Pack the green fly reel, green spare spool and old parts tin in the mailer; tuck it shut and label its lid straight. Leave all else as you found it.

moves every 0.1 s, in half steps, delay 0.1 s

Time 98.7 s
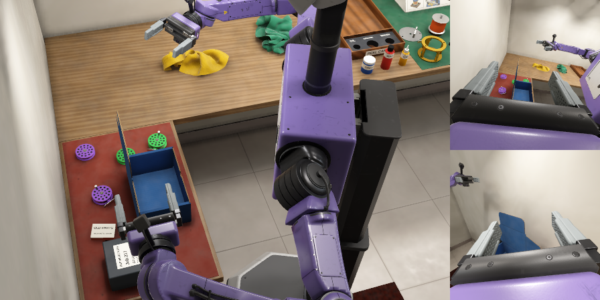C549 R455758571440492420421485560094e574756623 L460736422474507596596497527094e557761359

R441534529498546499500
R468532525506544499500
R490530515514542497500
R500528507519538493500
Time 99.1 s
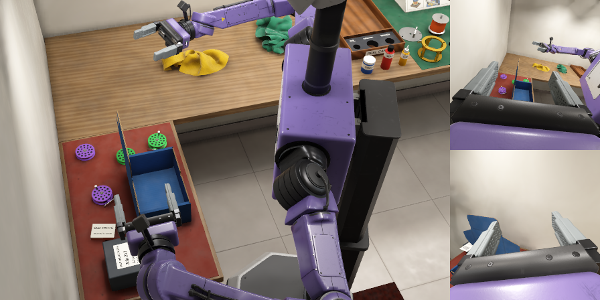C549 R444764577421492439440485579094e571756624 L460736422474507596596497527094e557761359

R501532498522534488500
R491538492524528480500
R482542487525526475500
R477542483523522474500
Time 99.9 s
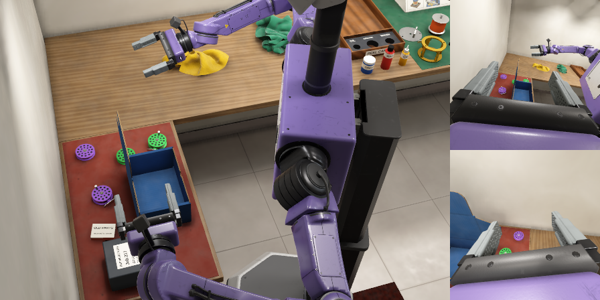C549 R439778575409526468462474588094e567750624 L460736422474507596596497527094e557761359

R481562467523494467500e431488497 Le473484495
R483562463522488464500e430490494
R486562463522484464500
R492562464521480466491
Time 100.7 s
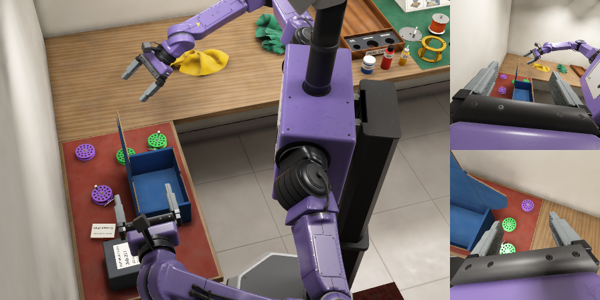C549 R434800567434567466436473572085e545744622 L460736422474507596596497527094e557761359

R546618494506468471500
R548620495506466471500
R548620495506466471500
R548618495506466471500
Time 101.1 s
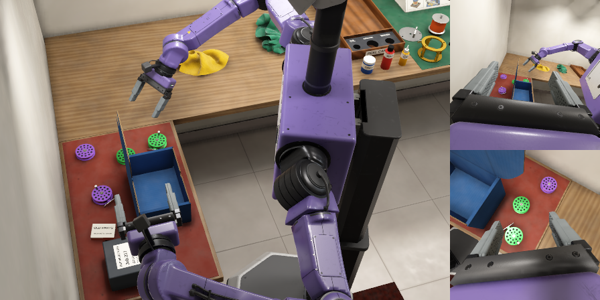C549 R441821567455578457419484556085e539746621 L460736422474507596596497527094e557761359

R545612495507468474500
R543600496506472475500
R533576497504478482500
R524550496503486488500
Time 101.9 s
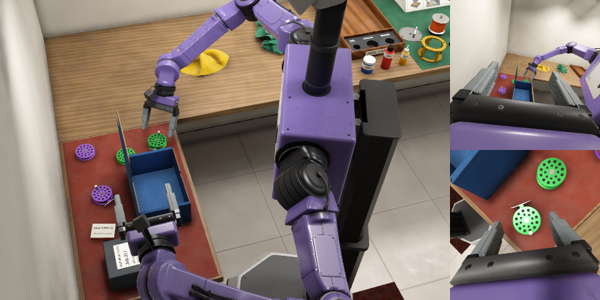C549 R450846567482586453406500535085e528753616 L460736422474507596596497527094e557761359

hold
hold
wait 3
R506500494
hold
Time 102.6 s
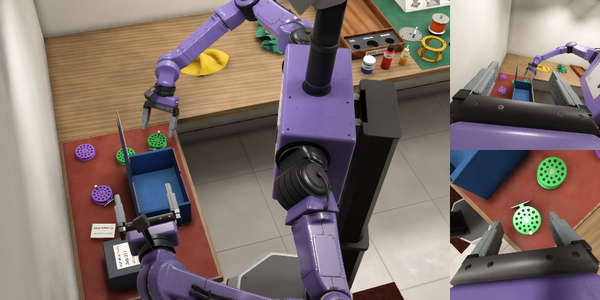C549 R450846567482587453406500535085e528753616 L460736422474507596596497527094e557761359

hold
hold
R503506495
R503512492
R500526488500498500500
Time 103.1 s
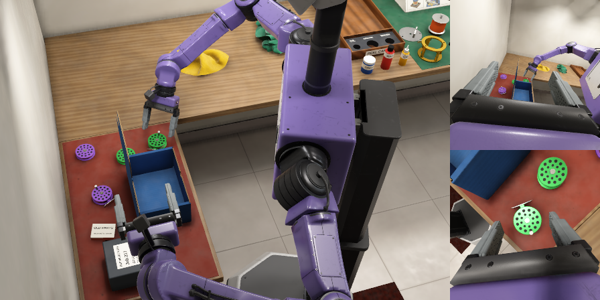C549 R450846566482587453406500535085e528753615 L460736422474507596596497527094e557761359

R499534487
R497542486
R500542486
R501534487
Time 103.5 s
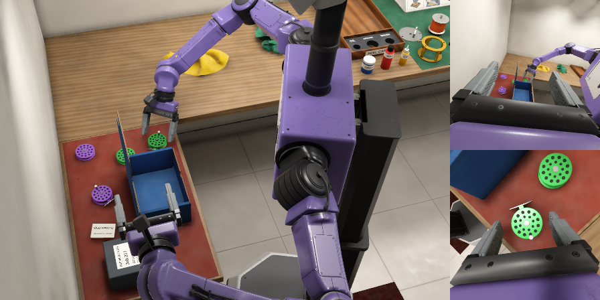C549 R449851565483586453406500534085e525755614 L460736422474507596596497527094e557761359

R501524491
R501512494
hold
hold
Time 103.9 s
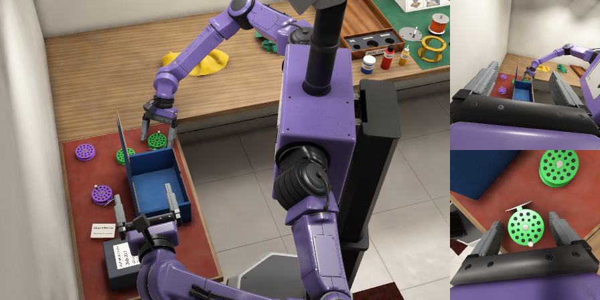C549 R449857564483586453406500534085e523758612 L460736422474507596596497527094e557761359

R505500496501500498466
hold
hold
hold
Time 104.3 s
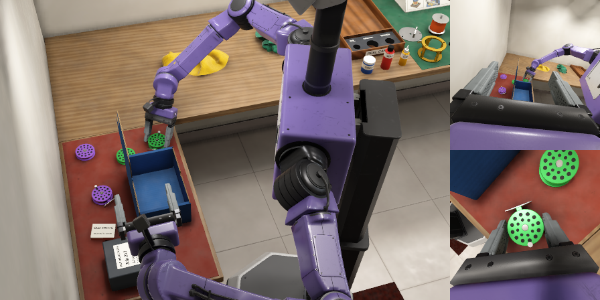C549 R449857564483586453406500534061e523758612 L460736422474507596596497527094e557761359

R505498496
R506490499
R506478501
R507462504
R507454507
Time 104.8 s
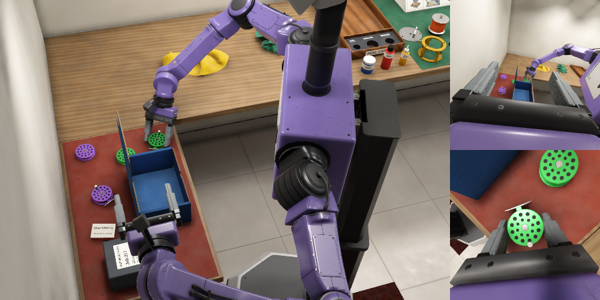C549 R449855564483586453406501534061e524757612 L460736422474507596596497527094e557761359

R509456508
R508464505
R506478501
hold
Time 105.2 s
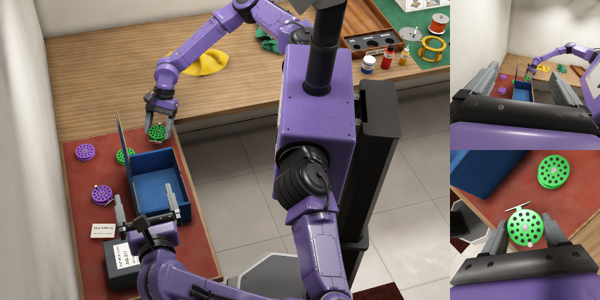C549 R449848566483586453406500534061e527754615 L460736422474507596596497527094e557761359

R504498498
hold
hold
R506486487
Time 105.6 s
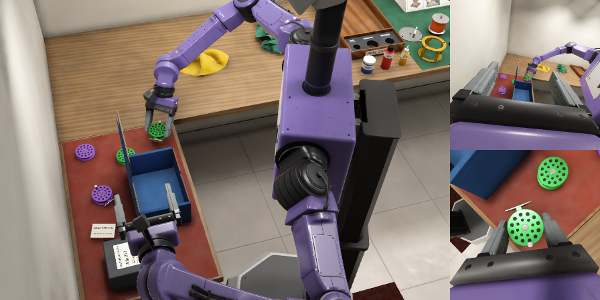C549 R450847566483587453406500534061e527753615 L460736422474507596596497527094e557761359

R508472476501500498500
R510446457501500494500
R514426440502500489500
R515414427503500488500
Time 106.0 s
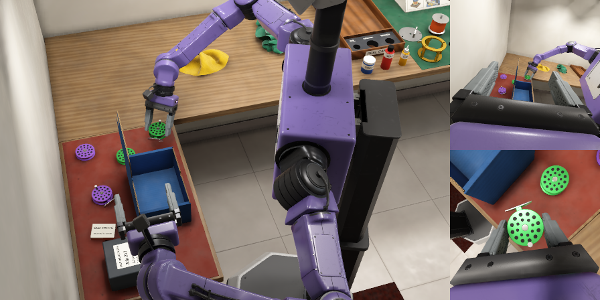C549 R450841562485587453406502534061e527751615 L460736423474507596596497527094e557761359

R516420418505502489500
R511444410506506490500
R505468402510508492500
R497488392509512496500
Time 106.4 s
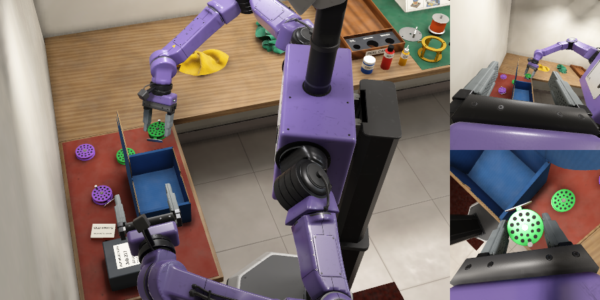C549 R452828548490589456407507536061e524744613 L460736422474507596596497527094e557761359

R489496385508514503500e444498453
R493502380502514508500e454506460
R501510378496514514500e463514465
R511528389492510516500e468528468
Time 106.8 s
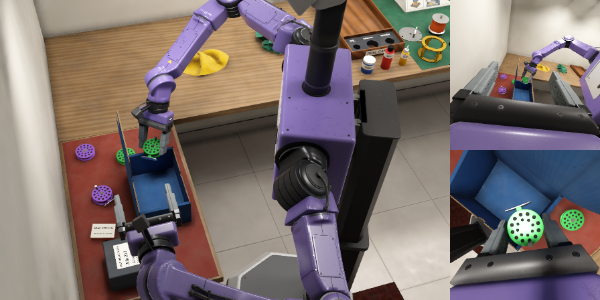C549 R450827528485591460410505544061e512741603 L460736422474507596596497527094e557762359

R514546402490508515500
R510570428
R501588449494502506500
R498596466
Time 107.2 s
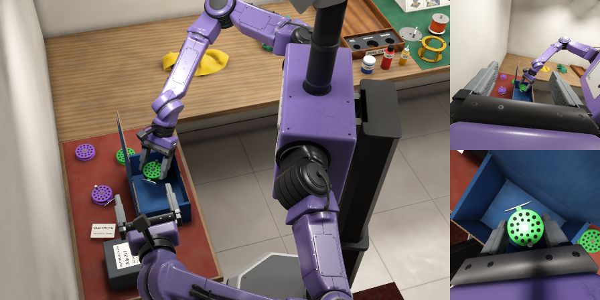C549 R451836512477587457412500548061e504745595 L460736422474507596596497527094e557761359

R496594476
R499580483
R500564488
R503542492
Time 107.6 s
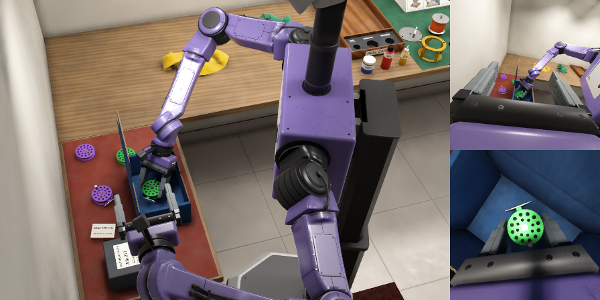C549 R449851508476586456412500548061e500756588 L460736422474507596596497527094e557761359

R503528495503500499511
hold
hold
hold
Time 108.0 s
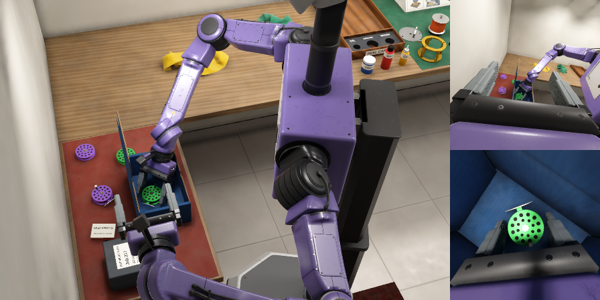C549 R449856507476587457412500548072e500759586 L460736422474507596596497527094e557761359

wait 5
R507502497
hold
hold
R508486498 L490510496501496503500
R509466501500502500500 L479520496503490507500
R510434506 L459538498505480515500
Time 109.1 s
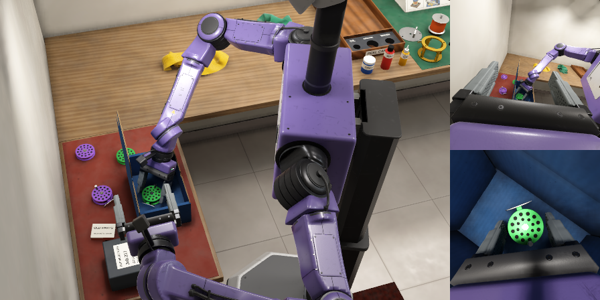C549 R449855508476587457412500548072e500759586 L459737422472507596596497528094e557761359

R512410515499502502500 L442552499507472519500
R509398527496502502500 L427564499508466521500
R505402541493502503500 L421568498508462524500
R494420562488504504500 L420568500508460524500
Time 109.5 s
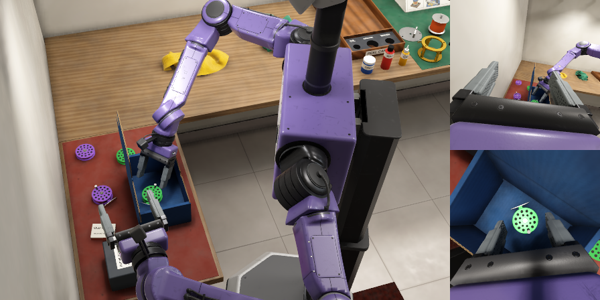C549 R450839512474586456413499549072e503750593 L448746423457498590590506543094e557763359

R483438584484506507500 L423566499507460523500
R475454600479508511500 L434558504503458518500
R470460609476508511511 L449550510497458512500
R465470613479510511500 L468540518491458506500
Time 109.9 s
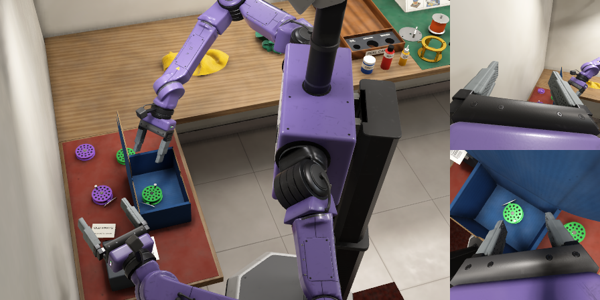C549 R446827527468579448415500553072e514746606 L435757424437487577575516564094e554767360

R458476616486512508500 L481536523487460499500
R454486615493512507500 L487542525481464488500
R451492613497512505500 L487552525478470482500
R450498610500512504500 L484562525475474475500
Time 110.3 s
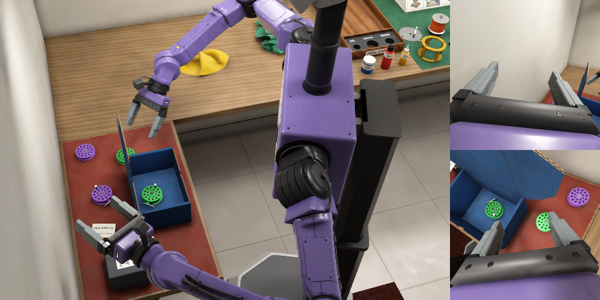C549 R438823549460572444419501558083e527749615 L430764430420496560558522578094e555769360

R452498602501512503500 L481568526474478470500
R463498581502510501500 L482570529474480467500
R475498555 L484572533474484467500
R490500527 L485568540471490470500
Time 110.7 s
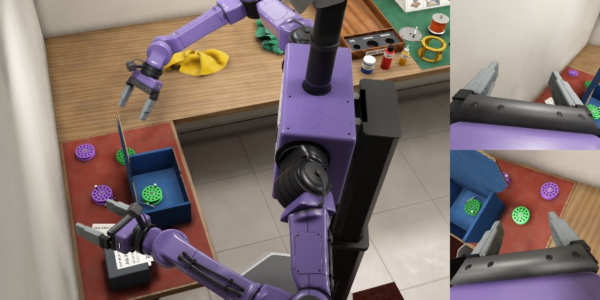C549 R430823567456572446423500564083e531752617 L426776435414519548551525582094e547757357

R497500508502502501500 L484564544469498471500
L483560553468508473500
R503500495 L483556558467516474500
L484558559468522475500
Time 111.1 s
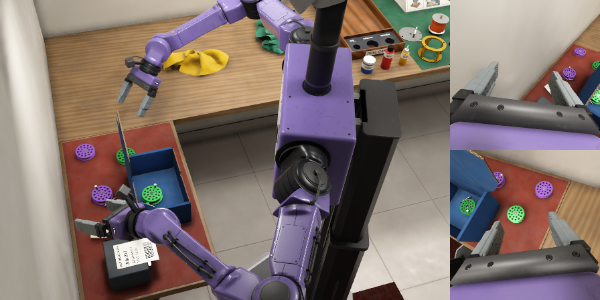C549 R428823570455571447423500564083e531752617 L423788445419542542556532577094e531748359

L487564555471526475500e364424571
L491574549475528472500e371426582
L494582543476530471500e379422592
L496584537478530472500
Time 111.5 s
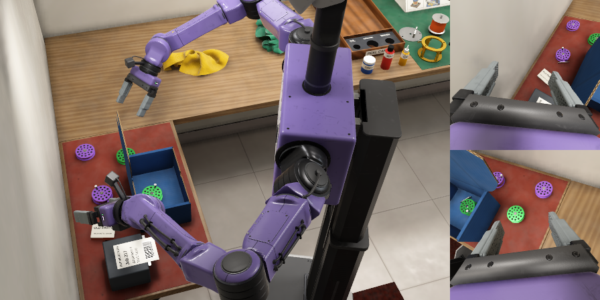C549 R428823570455571447423500564083e531752617 L421800456435561544572534560094e513738367

L495586535478530472500
L493586533478528472500e392456624
L493586533479528473500
L498588537480530471500
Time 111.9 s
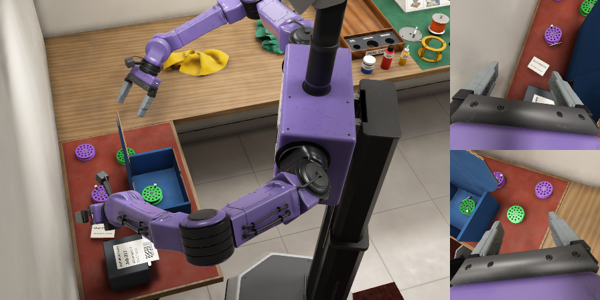C549 R428823570455571447423500564083e531752617 L419816463455578544587528541094e497726382

L500590533480530471500
L500588533480530471500
L500586533479530473500
L499582532479530473500
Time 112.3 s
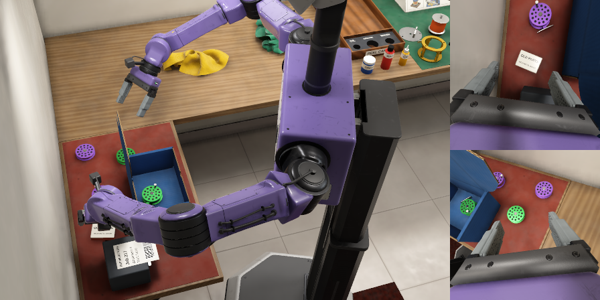C549 R428823570455572447423499564083e531752617 L418832470478589539597515521094e486736393

L500576531480528476500
L500562523486522482500
L503544514490516486500
L502522504
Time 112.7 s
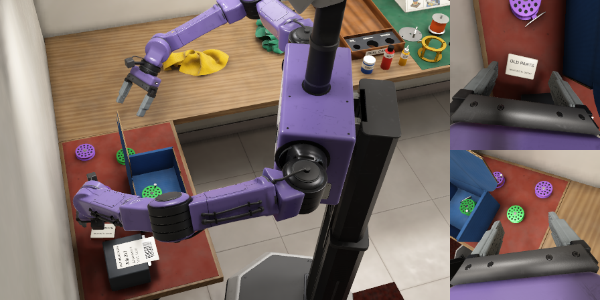C549 R428823570455571447423500564083e531752617 L418844476497595531600502504094e479747408

hold
hold
hold
hold
hold
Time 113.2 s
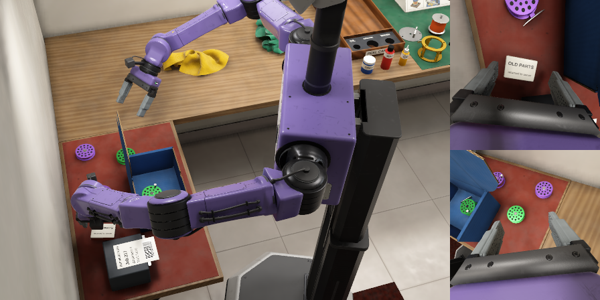C549 R428823570455571447423500564083e531752617 L418846476499596529600500502094e478750412

L503502495
L505502492
hold
hold
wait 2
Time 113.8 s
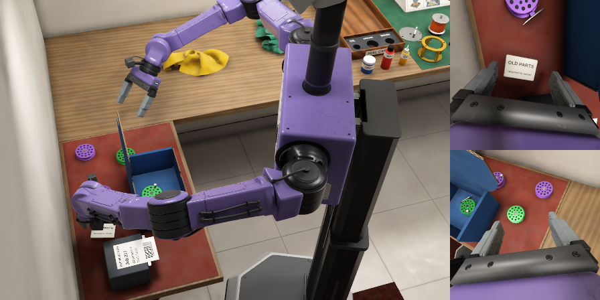C549 R428823570455571447423500564083e531752617 L418846476499596529600500502094e478750412

L502508497
L502516497
L501528498
L497538501
L497544501
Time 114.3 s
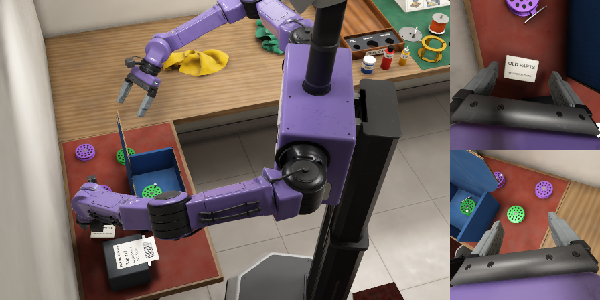C549 R428823570455571447423500564083e531752617 L418849476499596529600500502094e477752413

L496544502
L497536501
L499526497
L502514497
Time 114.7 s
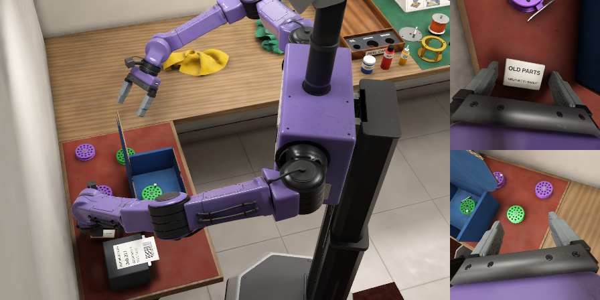C549 R428823570455571447423500564083e531752617 L416857477500596529600500502094e477758417

hold
hold
L505500496500500500464
hold
hold
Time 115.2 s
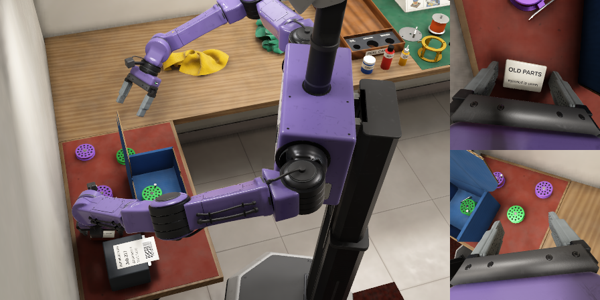C549 R428823570455571447423500564083e531752617 L416858477499596529600500502094e477759418

hold
hold
L506492494
L509480494
L510464492
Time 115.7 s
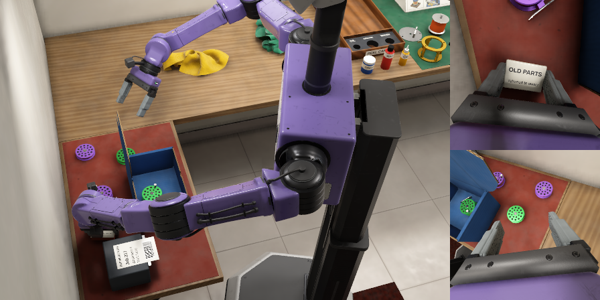C549 R428823570455571447423500564083e531752617 L416857477500596529600500502069e477759417

L513454491
L511456490
L510466492
L508482495
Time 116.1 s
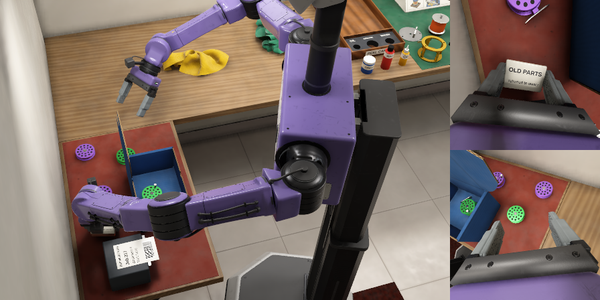C549 R428823570455571447423500564083e531752617 L417850476499596529600500502069e477753413

L505492496
hold
hold
hold
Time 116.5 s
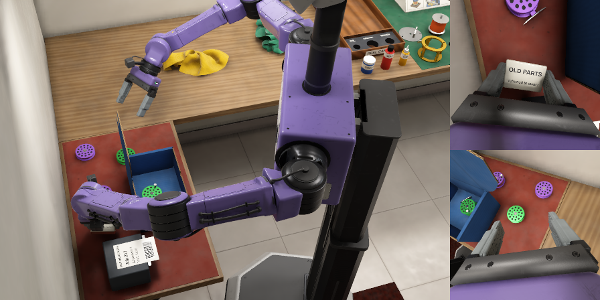C549 R428823570455571447423500564083e531752617 L418848476500596529600500502069e478751412

L504486500502500501500
L504466505503496502500e491478530
L504432512506492506500e494456517
L506406518507490507500e497440512
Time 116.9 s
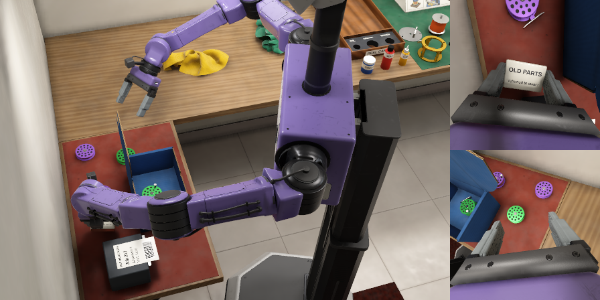C549 R428823570455571447423500564083e531752617 L418844477498595531600501503069e478749411

L507386523509488508500e503432507
L507378526510488506500e506432509
L506374528510486506500e508438510
L505372527510486506500e509440513
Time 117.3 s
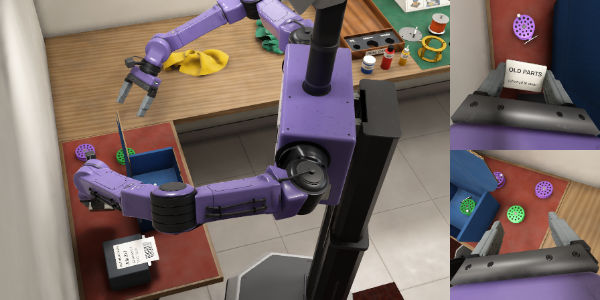C549 R428823570455571447423500564083e531752617 L419824482491593536599505511069e480737407

L505374527511486509500e510440518
L505374527511486509500
L507374526511486509500
L507372526512486507500
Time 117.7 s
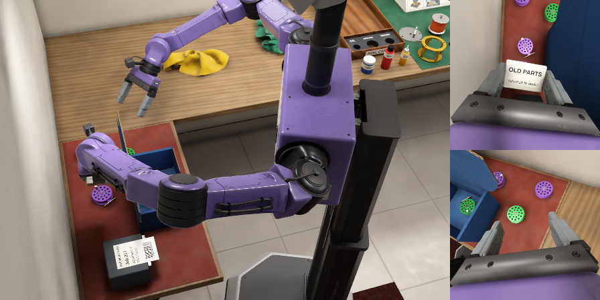C549 R428823570455571447423500564083e531752617 L419801488483590541598509520069e485725402

L506374525512486507500
L507378526510486506500
L521392527507488507500
L539414532506490506500
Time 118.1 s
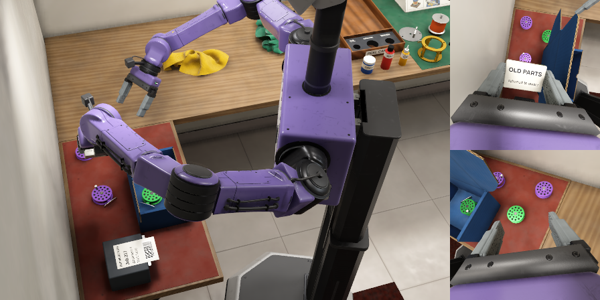C549 R428823570455571447423500564083e531752617 L420778493475586545595512530069e490716400

L568450535502490504500e511446550
L591480540499492502500
L608504542497494501500
L613516542496494500500
